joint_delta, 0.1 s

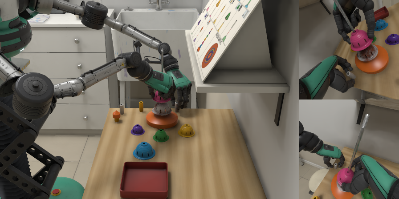R joints 56 28 -62 89 37 -54 66, 588 5 113, 0 44 -90, 100 -1 0, 31, tips 15 14 125, 15 76 125, 7 44 67, -10 40 59, -21 39 54. L joints 76 21 -92 44 119 -39 -52, 645 85 31, 1 -9 -100, -57 82 -8, 25, tips 14 -27 124, 24 -67 125, 6 -67 125, -10 -40 61, -22 -39 55. Torso joints 257. Base. Camera 590 -1102 653, -4 89 -45, 100 4 -1

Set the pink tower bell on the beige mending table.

R503501502504503494500485t500512498i502488498m500500497r500501498l500501498 L500500500501500500501501t500500500i500500500m500500500r500500502l500500501 B500500500
